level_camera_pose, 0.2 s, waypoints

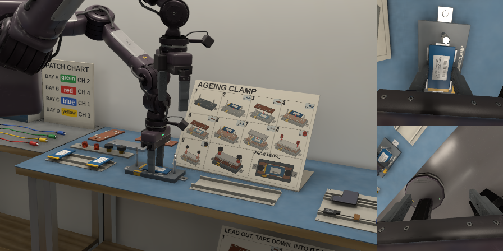R -31 253 1138, 0 100 0, 45 0 -90, 110. L -83 522 1404, 0 100 0, -40 0 -92, 43. Base. Camera 549, 1 27 96, 100 -4 0
R492563535500600500545500410110 L479631601500600500460500408043 B500500500

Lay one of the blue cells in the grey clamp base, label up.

L479631601500600500460500408054
